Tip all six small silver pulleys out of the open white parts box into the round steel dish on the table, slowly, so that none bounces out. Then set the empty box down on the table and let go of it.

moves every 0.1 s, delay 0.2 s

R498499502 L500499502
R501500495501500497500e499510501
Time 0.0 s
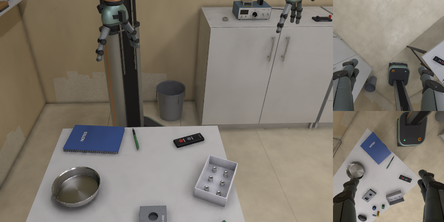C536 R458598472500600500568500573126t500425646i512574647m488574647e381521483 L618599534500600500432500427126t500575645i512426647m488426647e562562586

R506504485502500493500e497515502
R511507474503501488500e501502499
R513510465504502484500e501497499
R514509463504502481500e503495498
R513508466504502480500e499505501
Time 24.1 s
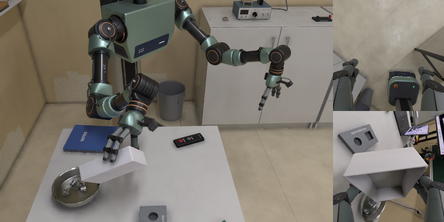C536 R466651397472560425467421448096t500441646i512554647m488556647e433664485 L618690534500600500432500427126t500575645i512426647m488426647e562653586

R528508504517494509500
R529510506517493509500
R528511508516493509500
R526513510516493509500
R525515511517493509500
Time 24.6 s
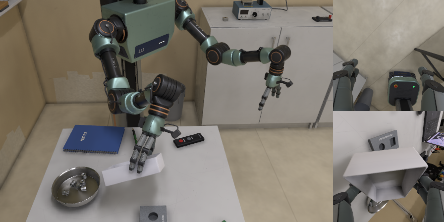C536 R480656399469576443486437424096t500441646i512554647m488556647e455656484 L618690534500600500432500427126t500575645i512426647m488426647e562653586

R523517513516493509500
R522519515516493509500
R521521518516492510500
R519523519516492510500
R515524521515492510500
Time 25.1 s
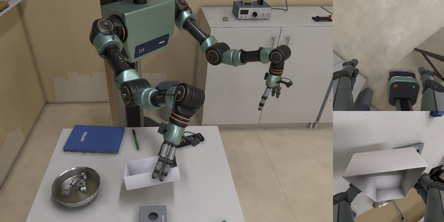C536 R493666406461584463506462408096t500441646i512554647m488556647e468648485 L618690534500600500432500427126t500575645i512426647m488426647e562653586

R512525522514492510500
R509527522512492508500
R506526520509494506500
R502521514505497504500
R500513508
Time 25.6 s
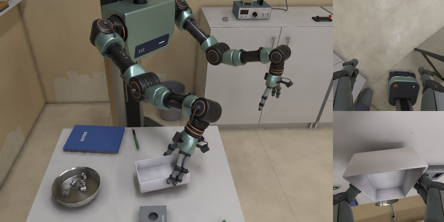C536 R500680416451584477523487404096t500441646i512554647m488556647e476643489 L618690534500600500432500427126t500575645i512426647m488426647e562653586

R499506504
hold
hold
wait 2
R499499500
hold
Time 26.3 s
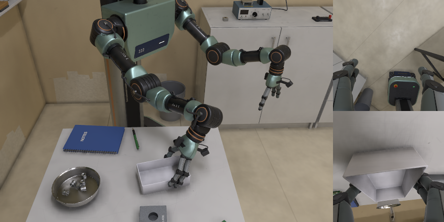C536 R500685419449584479525491404096t500441646i512554647m488556647e477646491 L618690534500600500432500427126t500575645i512426647m488426647e562653586

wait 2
Rt500513501i500490501m500490501
Rt500499500i500500501m500500501
Rt500498500i500502500m500502500
Rt500497500i500503500m500502500
Rt500497500i500503500m500503500
Rt500493500i500508500m500507500
Rt500487500i500515500m500515500
Ri500511500
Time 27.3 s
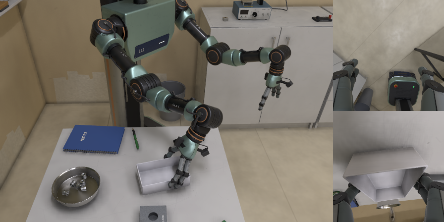C536 R500685419449584479525491404103t500438646i512558647m488559647e477645490 L618690534500600500432500427126t500575645i512426647m488426647e562653586

Ri500510500
Ri500504500
hold
hold
R499493500500500501500
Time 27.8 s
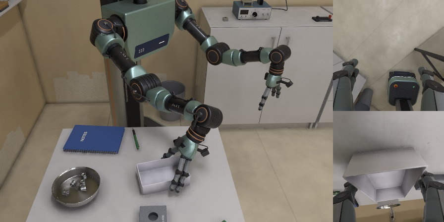C536 R500685419449584479525491404126t500425646i512574647m488574647e477645490 L618690534500600500432500427126t500575645i512426647m488426647e562653586

R499483500500500502500
R500470499499500503500
R501458498499500504500
R501457498499500505500
R500462498499500504500
R499475499499500503500
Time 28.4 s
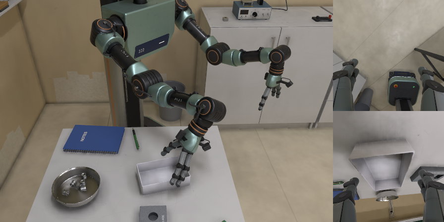C536 R501677418447582478525491404126t500425646i512574647m488574647e479639489 L618690534500600500432500427126t500575645i512426647m488426647e562653586

R499488501
hold
hold
hold
hold
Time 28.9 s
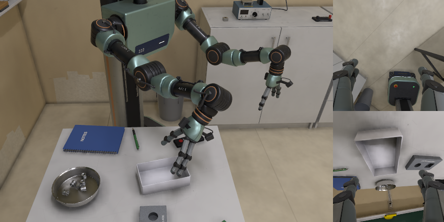C536 R501664417442579477526491404126t500425646i512574647m488574647e482631488 L618690534500600500432500427126t500575645i512426647m488426647e562653586

hold
R498499502
hold
hold
hold
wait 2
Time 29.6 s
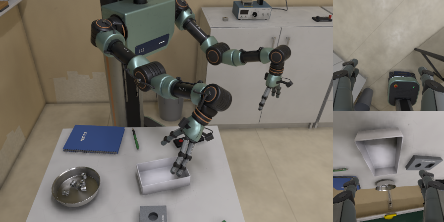C536 R501664417442579477526491404126t500425646i512574647m488574647e482632488 L618690534500600500432500427126t500575645i512426647m488426647e562653586

hold
hold
hold
hold
hold
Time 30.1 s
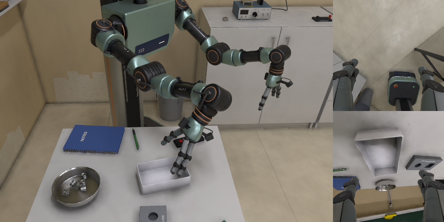C536 R501664417442579477526491404126t500425646i512574647m488574647e482632488 L618690534500600500432500427126t500575645i512426647m488426647e562653586

hold
hold
hold
hold
hold
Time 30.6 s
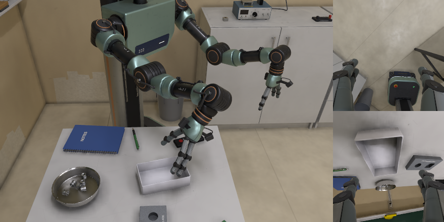C536 R501664417442579477526491404126t500425646i512574647m488574647e482632488 L618690534500600500432500427126t500575645i512426647m488426647e562653586

done
